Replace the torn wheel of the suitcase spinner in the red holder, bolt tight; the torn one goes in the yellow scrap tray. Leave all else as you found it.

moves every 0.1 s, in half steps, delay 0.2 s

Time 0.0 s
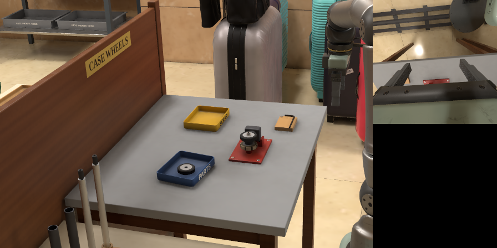C524 R597670654500600500468500405110e599594565

hold
B500496500
B500486500
B500472500
B500459500
B500449500
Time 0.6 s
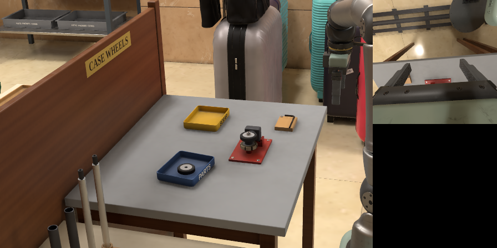C524 R599670657500600500468500405110e600594567

B500443500
B500441500
B500442500
B500447500
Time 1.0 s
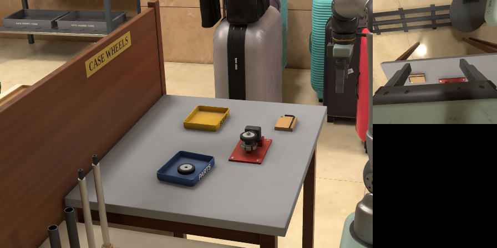C524 R606670680500600500468500405110e607594588

B500456500
B500467500
B500480500
hold
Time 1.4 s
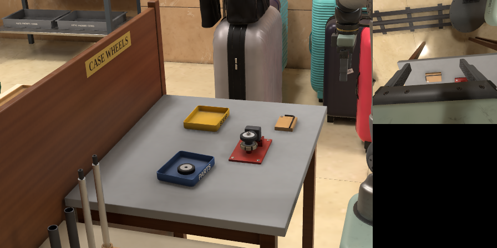C524 R613670699500600500468500405110e614594610

hold
hold
hold
hold
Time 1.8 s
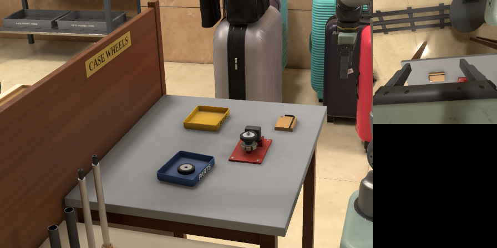C524 R614670704500600500468500405110e616594615

R487512502500490500460
R468526507500478500460
R451542510500458500460
R440554510500440500460
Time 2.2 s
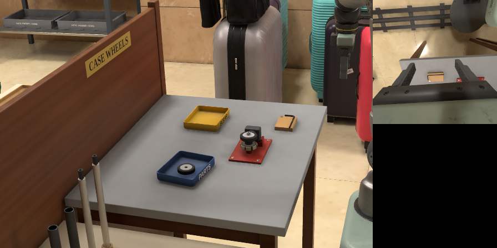C524 R613671704500600500471500404089e616594615

R435558513500428500473
R435556513500420500500
R435554513502416501500
R435554513502416501500
